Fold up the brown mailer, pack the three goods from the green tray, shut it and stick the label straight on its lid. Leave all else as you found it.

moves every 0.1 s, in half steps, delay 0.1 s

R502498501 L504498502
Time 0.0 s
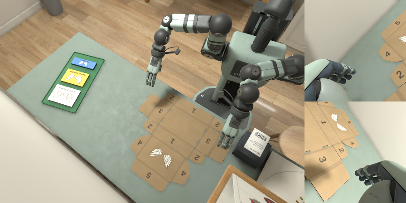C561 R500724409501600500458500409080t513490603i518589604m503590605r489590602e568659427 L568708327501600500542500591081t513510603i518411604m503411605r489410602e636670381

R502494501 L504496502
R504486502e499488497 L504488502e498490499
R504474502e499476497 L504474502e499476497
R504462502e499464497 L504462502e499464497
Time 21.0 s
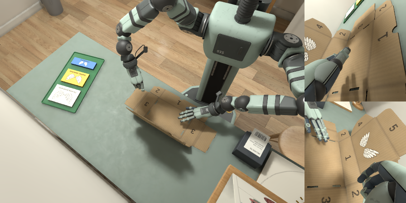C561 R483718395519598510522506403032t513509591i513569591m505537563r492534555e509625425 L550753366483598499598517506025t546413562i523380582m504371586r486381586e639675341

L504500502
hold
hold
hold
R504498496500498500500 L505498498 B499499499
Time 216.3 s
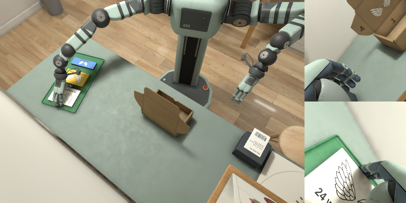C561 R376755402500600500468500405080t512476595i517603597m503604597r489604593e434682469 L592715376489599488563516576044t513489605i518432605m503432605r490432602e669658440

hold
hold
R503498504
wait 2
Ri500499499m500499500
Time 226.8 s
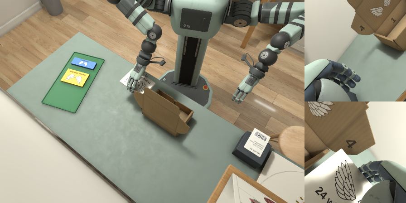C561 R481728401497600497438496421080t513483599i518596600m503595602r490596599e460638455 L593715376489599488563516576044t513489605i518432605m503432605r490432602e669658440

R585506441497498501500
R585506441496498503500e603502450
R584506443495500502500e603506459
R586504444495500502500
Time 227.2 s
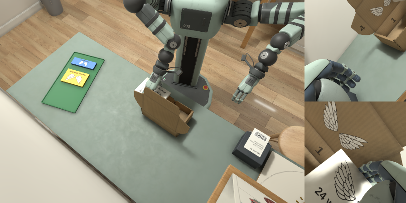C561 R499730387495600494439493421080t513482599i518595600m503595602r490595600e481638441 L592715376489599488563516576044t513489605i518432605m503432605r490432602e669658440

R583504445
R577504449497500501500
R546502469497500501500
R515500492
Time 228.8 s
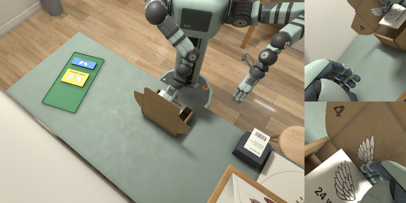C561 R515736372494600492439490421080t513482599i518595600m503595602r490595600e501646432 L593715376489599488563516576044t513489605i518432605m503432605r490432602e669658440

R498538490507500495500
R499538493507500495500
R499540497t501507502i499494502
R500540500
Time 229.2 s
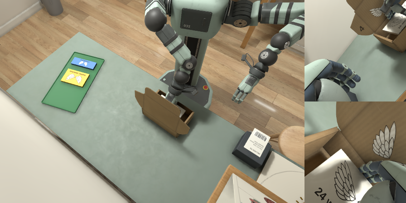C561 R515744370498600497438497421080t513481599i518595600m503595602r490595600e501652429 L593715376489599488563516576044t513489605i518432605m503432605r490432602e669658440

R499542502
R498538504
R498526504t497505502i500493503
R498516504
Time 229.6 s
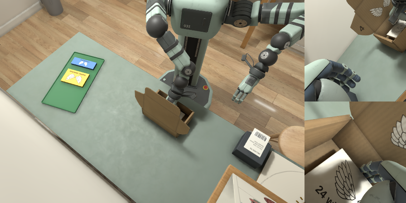C561 R515753370498600497439496421080t514483599i518596600m503595602r490595600e502658427 L593715376489599488563516576044t513489605i518432605m503432605r490432602e669658440

hold
hold
Rt500505502i500495502m500497501r500499500
R499500502t499502501i500498501m500499501
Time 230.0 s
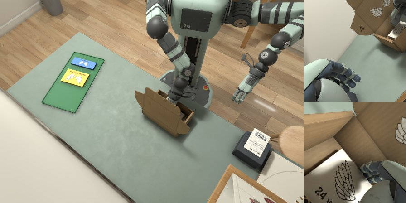C561 R515754370498600497438496421080t513481599i518596600m503595602r490595599e502660427 L593715376489599488563516576044t513489605i518432605m503432605r490432602e669658440

Rt500499500i500501500m500501500r500501500
Ri500501499m500501499r500501500
Rt499499499r500501499
Rm500500499
Rt500500499
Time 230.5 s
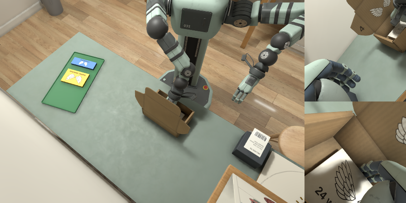C561 R515755370498600497439496421080t513479598i518598599m503597601r489596599e502660427 L593715376489599488563516576044t513489605i518432605m503432605r490432602e669658440

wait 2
Rt501500500
hold
R499490502
R498478504t501501500
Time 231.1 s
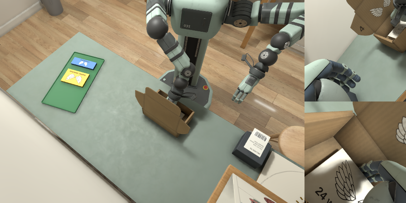C561 R515755370498600497439496421080t514479598i518598599m503597601r489597598e502660427 L593715376489599488563516576044t513489605i518432605m503432605r490432602e669658440

R498458504
R498446504m500501499r500501500
R496438507496500503500t499500501r500502499e491466513
R498440513494500504500t500500501
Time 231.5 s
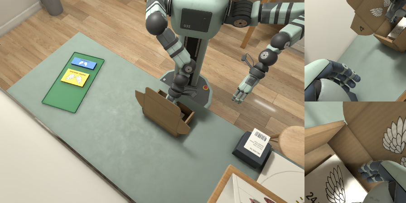C561 R515747370498600497438496421080t515480598i518597599m503597601r489597598e501655428 L593715376489599488563516576044t513489605i518432605m503432605r490432602e669658440

R496442518493500505500t499501501m500501500
R495444524493500505500t499500500
R489446530
R485452530t499500500
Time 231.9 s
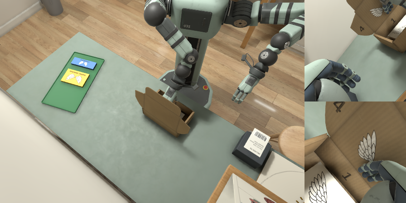C561 R514735373494600492439490421080t514481599i518597599m503598600r489599597e500646432 L593715376489599488563516576044t513489605i518432605m503432605r490432602e669658440

R488470521500500500500
hold
hold
hold
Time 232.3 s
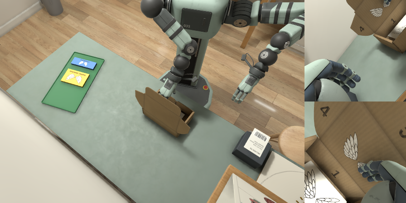C561 R512728377494599491439489421080t513481599i518597599m503598600r489599597e497641436 L592715376489599488563516576044t513489605i518432605m503432605r490432602e668658440

R452496534503500499500t500502501i500499501m500499501r500498501
R405492567504500497500t500503501m500499500
R383490583504500496500t500507502i500497501m500498500
R384492581507500495500t499500500i500499500m501500500e382480558
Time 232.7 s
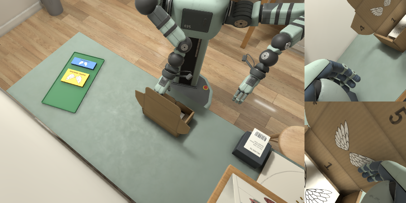C561 R503727383494600493439491421080t513482599i518597600m503598601r489597598e488637440 L593715376489599488563516576044t513489605i518432605m503432605r490432602e669658440

R386490577506500496500t500503501i500498501m500499501e380490570
R387492571506500496500t500506502i500496502m500498501e381502584
R375494554505496498500t500510503i500494502m500497501e373522600
R360498535503492499500t500496499i500502500m500500501
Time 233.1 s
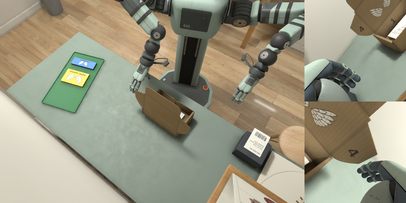C561 R480726400498600497439497421080t513487601i518594601m503596601r489597598e463634456 L592715376489599488563516576044t513489605i518432605m503432605r490432602e669658440

R353500530500488500500
R357500536500486500500i500504498m500501500
R370500552502486501500i500501499
R383500565501486503500e437624636
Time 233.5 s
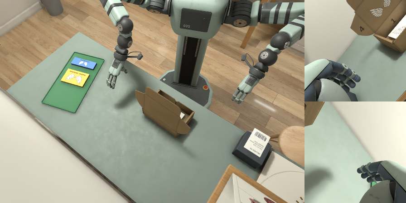C561 R450726409499600498446498416080t513484600i518595601m503596602r489597598e438647484 L592715376489599488563516576044t513489605i518432605m503432605r490432602e669658440

R391502562499486502500e456654616
R396504551500486500500
R390506546502486501500e498636550
R382506544502486501500e507582535
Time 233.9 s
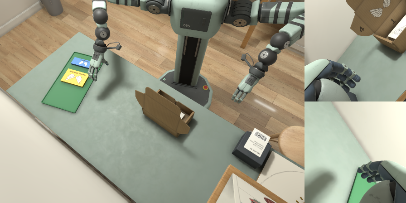C561 R427727421500600497455498411080t513483600i518596600m503596602r489597598e429678509 L592715377489599488563516576044t513489605i518432605m503432605r490432602e669658440

R374506547502486501500e506526528
R376500543501484503500e502492514
R393522536501486503500
R415554527499490502500
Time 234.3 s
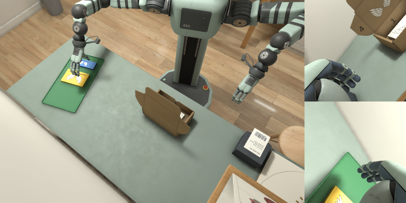C561 R401728431500600498465498406080t513483600i518596600m503596602r489597598e430688515 L592715376489599488563516576044t513489605i518432605m503432605r490432602e669658440

R448552519
R480524508501498503500
R499502502
hold
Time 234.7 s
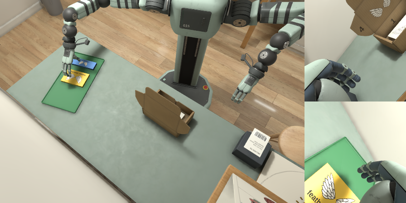C561 R388737435500600498469498405080t513483600i518596600m503596602r489597598e430687514 L592715376490599488563516576044t513489605i518432605m503432605r490432602e668658440

hold
hold
hold
R506498501
hold
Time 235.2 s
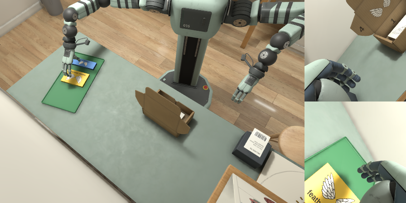C561 R388737435500600498469498405080t513483600i518596600m503596602r489597598e430687514 L592715376489599488563516576044t513489605i518432605m503432605r490432602e668658440

hold
R495530488
R489562477500502500500
R491570482
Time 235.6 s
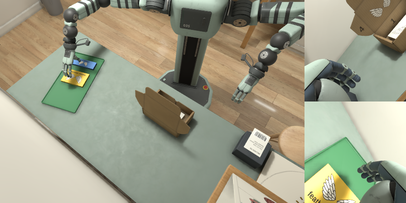C561 R388740434500600498469498405080t513483600i518596600m503596602r489597598e430687514 L592715376489599488563516576044t513489605i518432605m503432605r490432602e668658440

R497562492
R500544500
R503526504
R504510502
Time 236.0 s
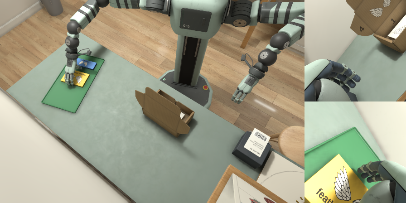C561 R387753431500600499468499405080t513483600i518596600m503596602r489597598e429684510 L592715376490599488563516576044t513489605i518432605m503432605r490432602e669658440

hold
hold
hold
Rt500505502i500497502m500497502r500497502
Rt500508504i500493504m500493504r500494504
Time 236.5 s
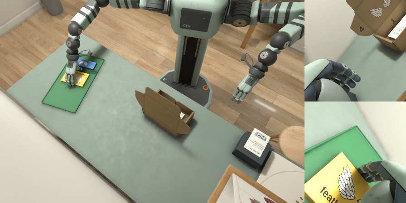C561 R387755431499600499468498405080t513483600i518596600m503596602r489597598e429684510 L592715376489599488563516576044t513489605i518432605m503432605r490432602e669658440

Rt500510504i500490504m500490503r500491504
Rt500504502i500495502m500495502r500495502
Rt500501500i500499500m500501500r500495501
Rt500506502i500498501m500501500r500496500
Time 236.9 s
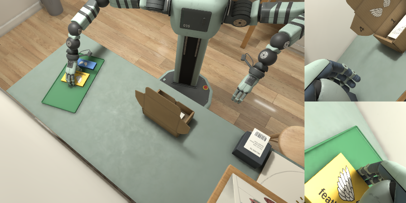C561 R387754431499600498468498405080t513487602i518590604m503589605r489589602e429684510 L592715376489599488563516576044t513489605i518432605m503432605r490432602e669658440

Rt500512503i500495502m500498500r500499500
Rt500515503i500493502m500496500r500498500
hold
Ri500492502m500496501r500497501
Rt500513503r500496501
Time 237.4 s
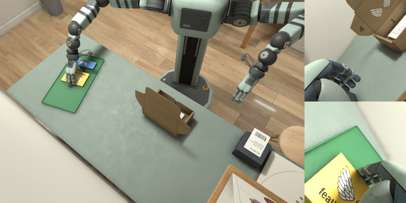C561 R387754432500600499468499405080t513490603i518590604m503589605r489589601e429684510 L592715376489599488563516576044t513489605i518432605m503432605r490432602e668658440

hold
Ri500493502
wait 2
R501486503
R504466502
R510434498
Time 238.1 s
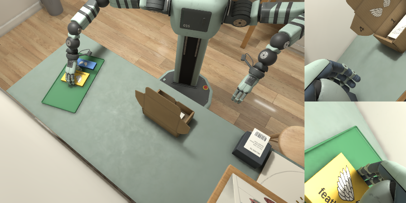C561 R387753432500600499468499405080t513489603i518589604m503589605r489588602e429684510 L592715376490599488563516576044t513489605i518432605m503432605r490432602e669658440

R519408498
R536400495500502500500t498513503i500494502r501497501
R557410488500506500500
R590438480500510500500
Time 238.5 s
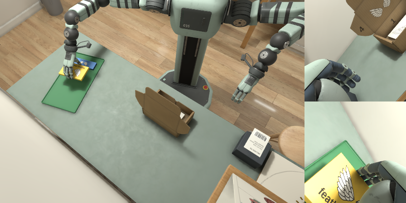C561 R392735430500600498467498406080t513489603i518590604m503589605r489589602e430685512 L592715376489599488563516576044t513489605i518432605m503432605r490432602e669658440

R621468473500514500500
R637486467500516500500
R639494466500518500500
R639496462500518500500
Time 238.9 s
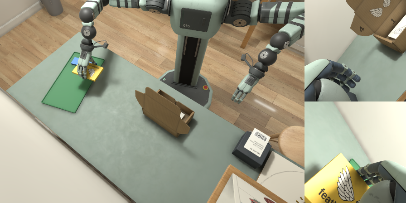C561 R417729423499600498457498410080t512489603i518590604m503589605r490589602e429684512 L592715376490599488563516576044t513489605i518432605m503432605r490432602e668658440

R634494455499518497500
R625494446499518497500
R622496442499516497500
R634498455499516497500t500513503r500497501e567404350
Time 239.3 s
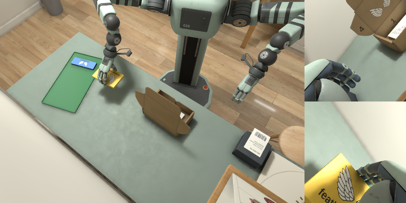C561 R444728412498600499446498416080t512489603i518590604m503589605r490589602e430663494 L592715376490599488563516576044t513489605i518432605m503432605r490432602e668658440

R646498472498514499500e591416351
R638500479497510501500e618414369
R625502473496504500500e635424390
R605504458496502500500
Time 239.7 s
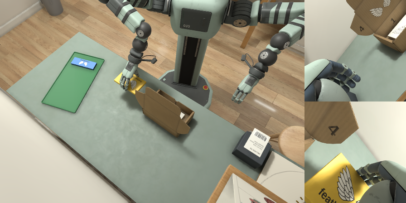C561 R472728404498600498439497421080t512489603i518590604m503589605r489589602e449643463 L592715376489599488563516576044t513489605i518432605m503432605r490432602e669658440

R594504446495502502500
R590506440
R588506439497498501500
R589506441496498503500
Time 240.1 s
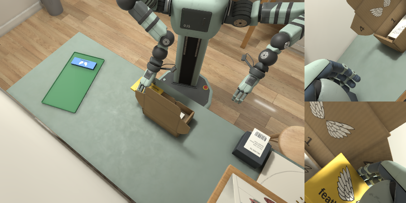C561 R493729391496600495438494421080t512489603i518590604m503589605r489589602e473638445 L593715376489599488563516576044t513489605i518432605m503432605r490432602e669658440

R589506441495500502500e607514459
R589506441495500502500
R581504444
R550502467497500501500
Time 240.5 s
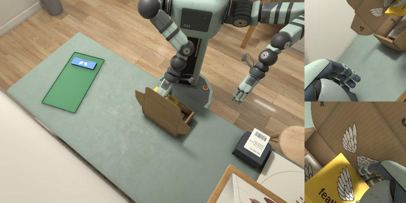C561 R512731377494600493439490421080t512489603i518590604m503589605r489589602e494641436 L593715376489599488563516576044t513489605i518432605m503432605r490432602e669658440

hold
R496498503
hold
R499500502
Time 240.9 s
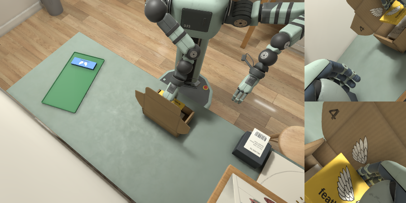C561 R515731374494599492439490422080t512489603i518590604m503589605r489589602e501644434 L592715376489599488563516576044t513489605i518432605m503432605r490432602e668658440

R504514497
R504530491501502498500
R502538487504502497500
R500538487506502496500t501513503
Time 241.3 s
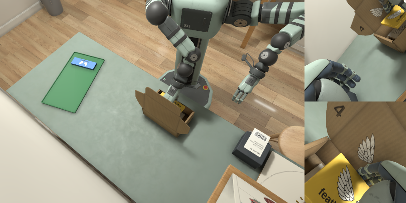C561 R516736372494600492438491422080t512489603i518590604m503589605r489589602e502646432 L593715376489599488563516576044t513489605i518432605m503432605r490432602e669658440

R498536490507502495500
R499536493508500493500
R498532499
R499526502
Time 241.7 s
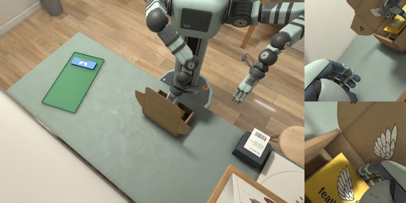C561 R516744370498600498437497422080t513489603i518590604m503589605r489589602e502653429 L593715376489599488563516576044t513489605i518432605m503432605r490432602e669658440

R499522502
R499520502
R498516504501500498500t498513503
R498510504
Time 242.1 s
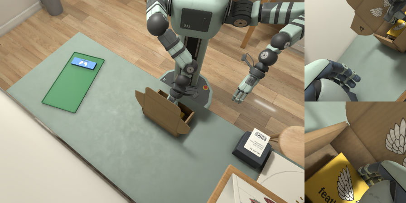C561 R517749370498600498437498422080t513489603i518590604m503589605r489589602e503657428 L593715376489599488563516576044t513489605i518432605m503432605r490432602e669658440

R498506504
hold
R499500502
hold
Rt500510502i500496501m500497500r500498501
